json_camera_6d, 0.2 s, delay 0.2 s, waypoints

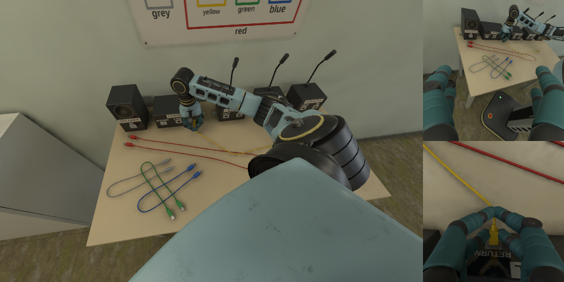R -76 -69 694, 8 59 81, -99 17 -2, 0, tips 19 -3 131, 19 6 131, -19 12 130, -19 -12 130. L -403 194 133, 36 -38 85, 93 2 -38, 112, tips 19 66 131, 19 -66 131, -19 -66 131, -19 66 131. Base. Head -45 56. Camera 581, 0 -56 -83
{"right": {"position": [-0.076, -0.069, 0.694], "rotation": [0.148, 0.793, -0.591, -0.986, 0.167, -0.023], "gripper": 0.000, "thumb": [0.019, -0.003, 0.131], "index": [0.019, 0.006, 0.131], "middle": [-0.019, 0.012, 0.130], "ring": [-0.019, -0.012, 0.130]}, "left": {"position": [-0.403, 0.194, 0.133], "rotation": [-0.131, -0.924, -0.360, 0.925, 0.016, -0.379], "gripper": 0.112, "thumb": [0.019, 0.066, 0.131], "index": [0.019, -0.066, 0.131], "middle": [-0.019, -0.066, 0.131], "ring": [-0.019, 0.066, 0.131]}, "base": [0.000, 0.000, 0.000], "head": [-0.786, 0.978]}

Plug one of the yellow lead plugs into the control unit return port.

{"right": {"position": [-0.077, -0.076, 0.699], "rotation": [0.155, 0.796, -0.585, -0.984, 0.175, -0.023], "gripper": 0.001, "thumb": [0.019, 0.026, 0.109], "index": [0.019, -0.036, 0.095], "middle": [-0.019, -0.028, 0.100], "ring": [-0.019, 0.028, 0.100]}, "left": {"position": [-0.403, 0.193, 0.134], "rotation": [-0.130, -0.924, -0.358, 0.926, 0.016, -0.378], "gripper": 0.112, "thumb": [0.019, 0.066, 0.131], "index": [0.019, -0.066, 0.131], "middle": [-0.019, -0.066, 0.131], "ring": [-0.019, 0.066, 0.131]}, "base": [0.001, 0.000, 0.000], "head": [-0.786, 0.978]}
